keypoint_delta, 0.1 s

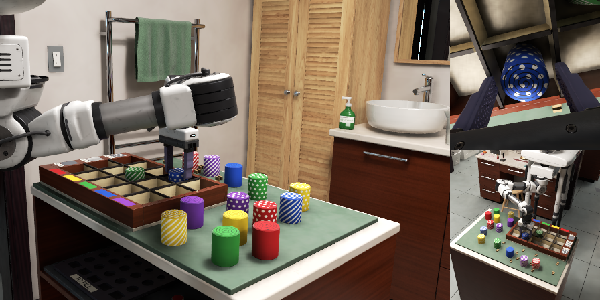R -116 324 1191, 0 100 1, -71 -1 71, 68. Base. Camera 405, 1 22 98, 100 -3 0

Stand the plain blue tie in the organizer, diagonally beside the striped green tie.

R508484505505500495493500506 B500500500
